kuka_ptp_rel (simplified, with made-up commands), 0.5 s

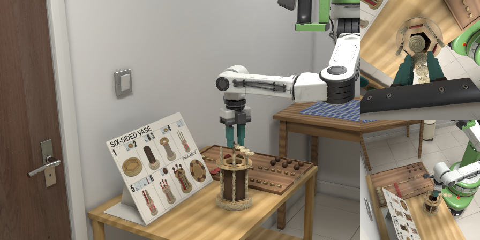R joints -101 73 93 102 -73 -90 -143, 628 321 229, 0 0 -100, -62 -79 0, 31. Torso joints 548. Base. Camera 29 1780 774, 47 -84 -28, -88 -48 -3

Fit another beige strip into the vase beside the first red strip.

PTP_REL {A1 -0.16, A2 -1.32, A3 0.99, A4 -0.63, A5 1.47, A6 0.85, A7 0.00}
GRIP(28.7)
